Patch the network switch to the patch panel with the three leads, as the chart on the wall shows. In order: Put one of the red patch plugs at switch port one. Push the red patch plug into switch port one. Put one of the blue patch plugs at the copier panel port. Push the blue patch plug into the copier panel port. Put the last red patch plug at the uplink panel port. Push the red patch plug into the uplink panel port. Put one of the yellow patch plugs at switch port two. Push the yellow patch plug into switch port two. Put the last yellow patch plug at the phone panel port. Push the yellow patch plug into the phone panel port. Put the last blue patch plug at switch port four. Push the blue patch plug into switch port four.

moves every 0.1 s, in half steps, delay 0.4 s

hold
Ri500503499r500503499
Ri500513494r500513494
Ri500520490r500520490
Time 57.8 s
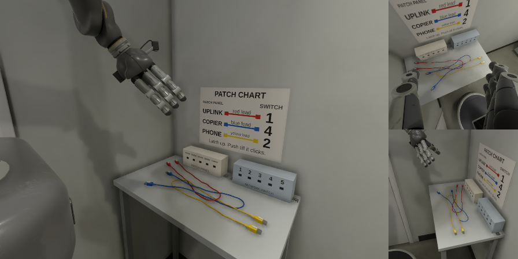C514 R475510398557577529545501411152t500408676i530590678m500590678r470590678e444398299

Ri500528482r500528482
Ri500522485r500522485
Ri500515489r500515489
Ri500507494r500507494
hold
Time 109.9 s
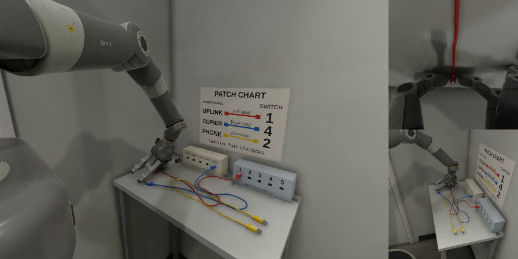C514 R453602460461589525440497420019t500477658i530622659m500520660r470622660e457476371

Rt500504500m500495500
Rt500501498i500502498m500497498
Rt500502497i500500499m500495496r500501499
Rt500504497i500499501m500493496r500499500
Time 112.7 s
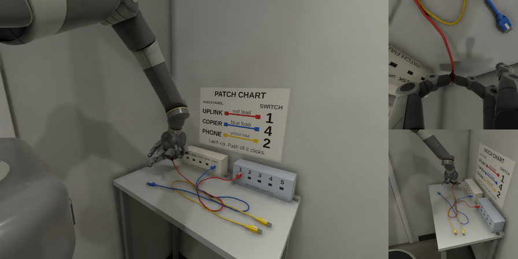C514 R475584453487589544402497479007t500482659i530602673m500512660r470601674e453450363

R534500489500536497500
R535502487500536497500
R539508485498536499500
R546514483500536500500
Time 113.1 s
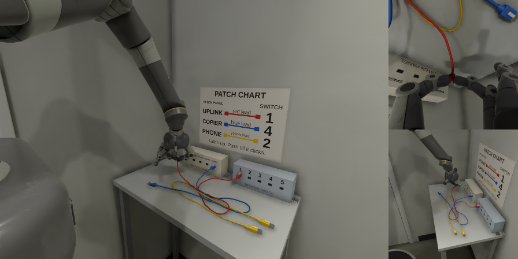C514 R482584451500589546400497508007t500482659i530600675m500512660r470597675e449449362

R543518490501528498500
R534518499498516499500
R524518506498508499500
R517518511
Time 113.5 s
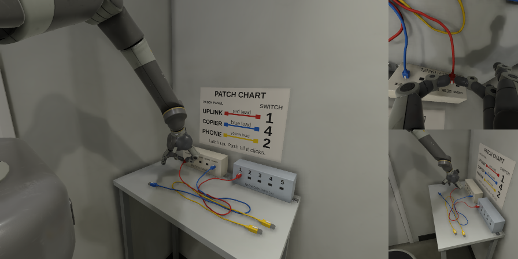C514 R491585448513589543406497535007t500482659i530598675m500512660r470594677e443450363

R511510509
R503502502
hold
hold
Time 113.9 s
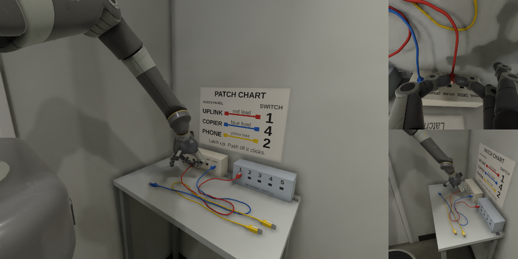C514 R499589447520589541413497549007t500482659i530598675m500512660r470594677e441456366

hold
hold
hold
hold
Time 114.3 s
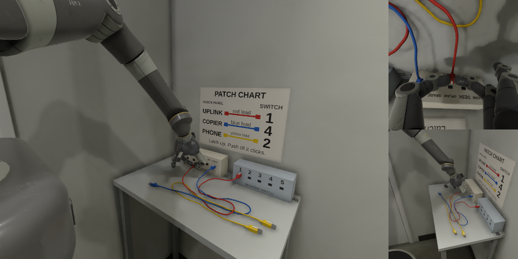C514 R500590448520589541413498549007t500482659i530598675m500512660r470594677e442458367

R505500506499502502500t500512493i500499500m500481489
R509500515t500514492m500479487
R511500519499502502500i500499500
R514498518t500514491i500497501m500479486
R513500513
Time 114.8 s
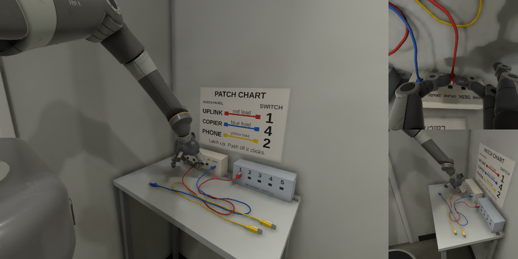C514 R500590448520589541413497549007t500482659i530598675m500512660r470594677e442458367

R511498509
R507500508
R505500506
R505500504500500497500
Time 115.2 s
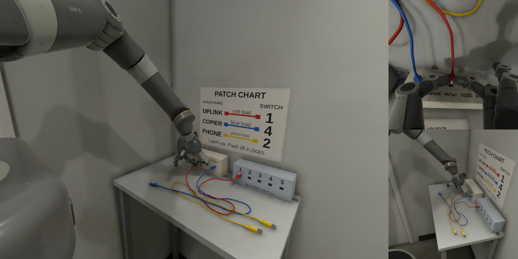C514 R503590452520590540414497550007t500482659i530596676m500512661r470594677e441463368

R505500504498500496500
R505500506
R505498506
R505500506502500504500
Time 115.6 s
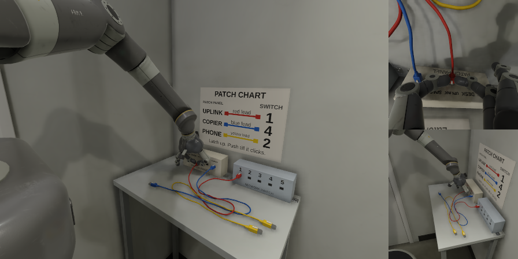C514 R504590454520590539414497550007t500482659i530595676m500512661r470594677e442465369

R505500506505500506500
R507498508503500502500
R507498508500500497500
R505498509
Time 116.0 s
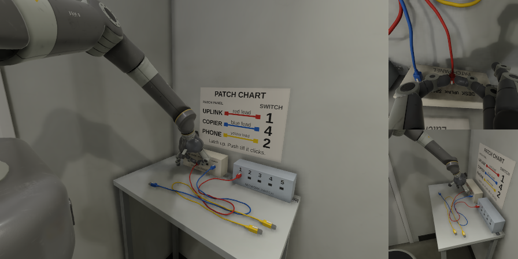C514 R505590454521590539414499550007t500482659i530595676m500512661r470594677e440466369

hold
hold
R505500504500500500500t500511494m500483490
Rt500504498m500494497
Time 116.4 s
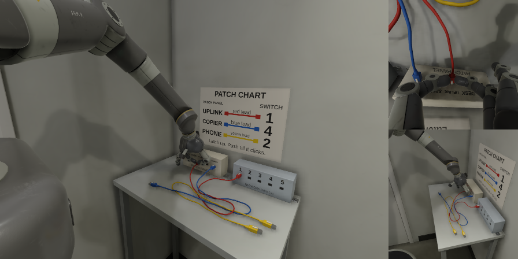C514 R505590455520590539414497550007t500482658i530595676m500512661r470594677e442466369

R503500502t500499500m500501500
R502500501t500498500m500502500
R498504496502502504500t500496500m500504500
R494506488504502508500t500494500m500505500
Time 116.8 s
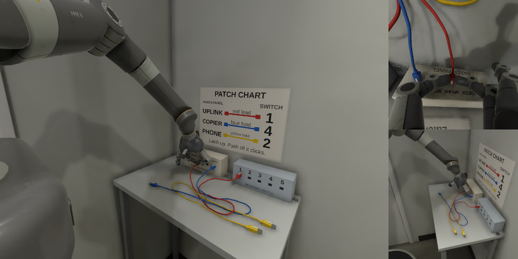C514 R505590455520590539414497550007t500482658i530595676m500512661r470594677e442466369

R494508488509504512500t500497500i500515492m500506500r500515492
R495510491509506515500i500517491r500522487e554476489
R496512492507504513500i500517490r500523486e550484491
R498506496505504509500i500516489m500500499r500516489e535490494
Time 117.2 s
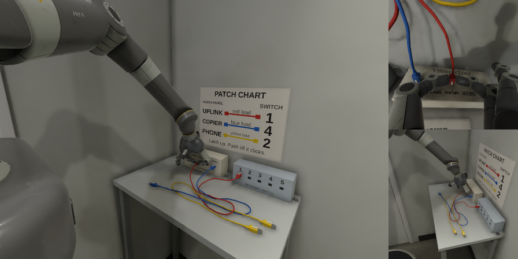C514 R505591454519590540414495551011t500480658i530595676m500515661r470594677e442465369

R498504496504502505500i500514490r500510492
R500500500t500501500i500510492r500505495
Ri500505496r500503497
Ri500502498r500504496
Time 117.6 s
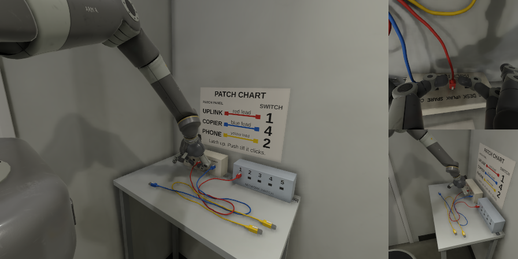C514 R504593452512589545417484554019t500478658i530612667m500520661r470617664e452461367

Rt500504500m500496500r500505496
R499500502500504500500t500505500m500495500
R496500502500508500500t500505500
Rt500504500m500497500
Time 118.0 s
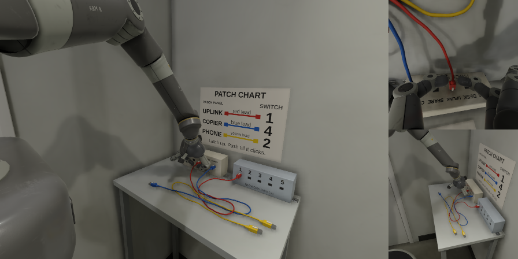C514 R503593452511588546418482554017t500478658i530623659m500519660r470620661e455460367

R496500502500502500500t500502498i500499501m500496498r500499500
R502500504t500505496i500493505m500491495r500495504
R504500505t500507495i500493506m500488493r500493506
R504498508t500506497i500492506m500491496r500492506
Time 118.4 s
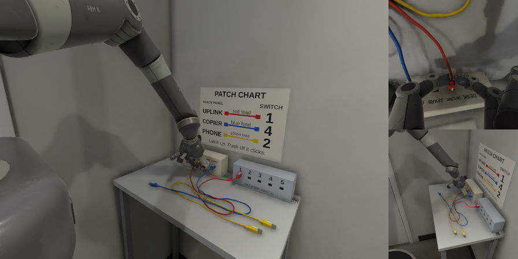C514 R502593453512588545419482557009t500483658i530624657m500515660r470624657e453460367

R507496511t500502500i500492506m500497500r500492506
R512496514i500492506r500492506
R513494515i500492505m500498500r500492505
R513494515i500492505m500499500r500492505
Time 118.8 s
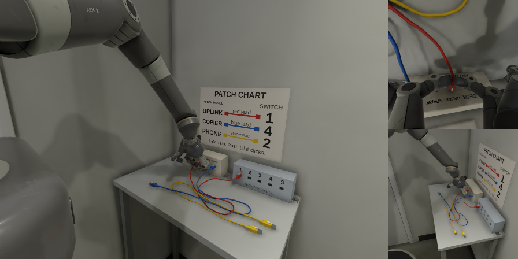C514 R503594453513588545420482557001t500485656i530619662m500510657r470620661e453461368

R515492517t500501500r500493504
Ri500499500m500500501r500499501
Rt500500501i500505497m500500501r500505497
Ri500508495m500501501r500508495
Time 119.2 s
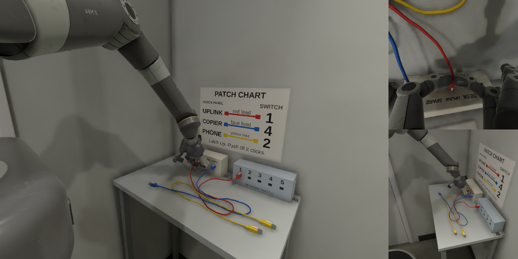C514 R503593455513588545420482557001t500485657i530609669m500510658r470609668e452463368

Ri500509494r500509494
Ri500507495m500501501r500507495
R505492506t500497501i500506496m500503501r500506496
R503490502t500493501i500507494m500508501r500507494
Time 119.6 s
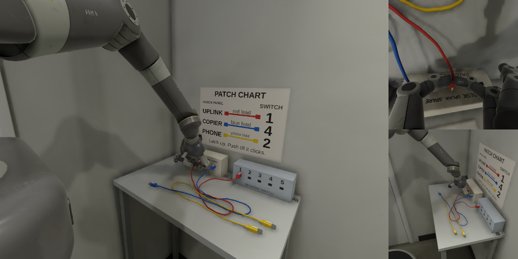C514 R504593455512589545420482557002t500485657i530609669m500510659r470609669e452463368

R498484499t500490502i500508494m500511501r500508494
R498478493t500491502
R495468486t500493500
R494460478500504497500t500497500r500501499
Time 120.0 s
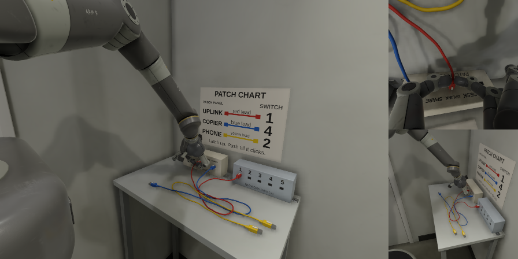C514 R504593455513588545420482557005t500484657i530618663m500512659r470618663e452463368

R497468465501516493500
R498484453503526490500i500501499
R502496456503526490500t500501500
R506500459502522491500
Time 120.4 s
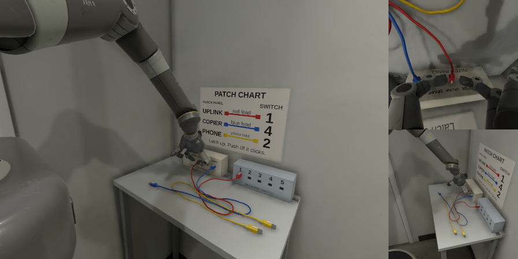C514 R503587453513588546420482557023t500475658i530624658m500522660r470624657e451458366

R505506461501520493500e463498499
R510504457501522493500e421518507
R517502449502526491500e411526507
R528500441505532491500e424526504
